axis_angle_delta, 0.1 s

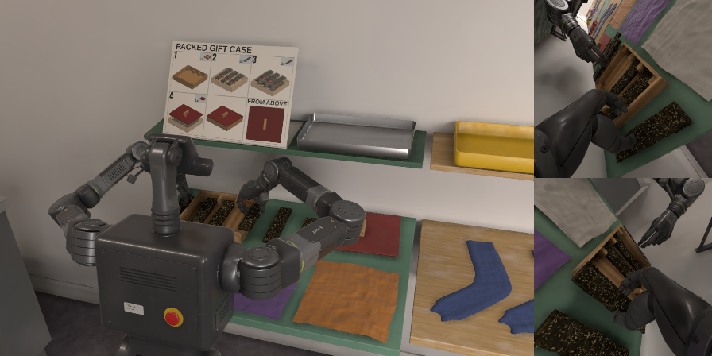R 579 -18 824, 24 0 -97, -1 100 0, 36, tips 15 21 124, 23 71 125, 6 72 125, -10 42 58, -22 41 52. L 585 269 823, 24 0 -97, 1 100 0, 46, tips 16 -16 125, 24 -77 126, 7 -77 126, -10 -40 66, -21 -39 60. Base. Camera -766 -547 1788, 82 29 -50, 31 -95 -5

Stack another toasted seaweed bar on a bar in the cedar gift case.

right position: 0.5 3.7 0.0; rotation: -0.06 -0.04 -1.00 0.5; gripper: 2.1; thumb: 0.1 0.8 -0.1; index: 0.0 -0.4 0.0; middle: 0.0 -0.4 -0.1; ring: 0.0 -0.1 0.1; little: 0.1 0.0 0.0
left position: 0.4 2.1 -0.2; rotation: 0.92 0.31 0.22 0.1; gripper: 4.6; thumb: 0.0 0.0 0.0; index: 0.0 0.0 0.0; middle: 0.0 0.0 0.0; ring: 0.0 -0.1 -0.1; little: 0.0 0.0 0.0
base: 0.0 0.0 0.0
